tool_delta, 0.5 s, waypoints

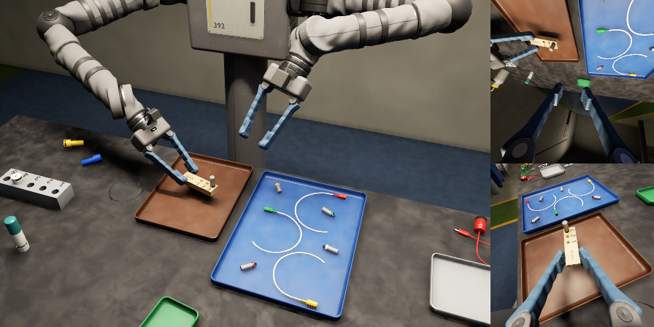R -156 745 867, 66 60 -45, -56 0 -83, 29. L 18 580 803, -51 70 -49, 76 11 -64, 40. Camera 1651, 0 63 77, 100 1 0

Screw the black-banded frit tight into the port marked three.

R476500516500500501491 L501511488502487498500
